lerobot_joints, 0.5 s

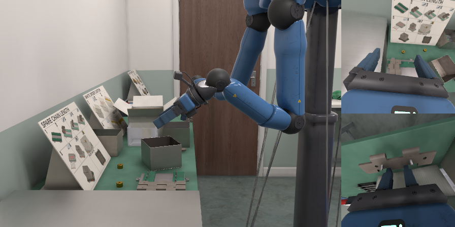R joints 57 18 83 17 -88 -55, 416 -606 83, 36 -1 -93, 1 100 0, 31. L joints 22 -12 137 24 -75 156, 485 287 266, 81 -9 -57, -11 -99 0, 94. Torso joints 791. Base. Camera 409 1424 512, 4 -98 -19, -100 -4 -1
{"right_j1.pos": 56.6, "right_j2.pos": 17.8, "right_j3.pos": 82.7, "right_j4.pos": 17.3, "right_j5.pos": -88.2, "right_j6.pos": -54.8, "right_grip.pos": 33, "left_j1.pos": 22.3, "left_j2.pos": -12.1, "left_j3.pos": 137.1, "left_j4.pos": 23.8, "left_j5.pos": -75.0, "left_j6.pos": 156.3, "left_grip.pos": 100, "t1.pos": 790.7, "forward.pos": 0.0, "left.pos": 0.0, "turn_left.pos": 0.0}

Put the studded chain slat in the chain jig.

{"right_j1.pos": 58.2, "right_j2.pos": 7.6, "right_j3.pos": 109.3, "right_j4.pos": 18.3, "right_j5.pos": -104.6, "right_j6.pos": -51.2, "right_grip.pos": 0, "left_j1.pos": 22.2, "left_j2.pos": -12.1, "left_j3.pos": 137.1, "left_j4.pos": 23.8, "left_j5.pos": -75.0, "left_j6.pos": 156.3, "left_grip.pos": 100, "t1.pos": 790.7, "forward.pos": -0.1, "left.pos": 0.1, "turn_left.pos": 0.0}
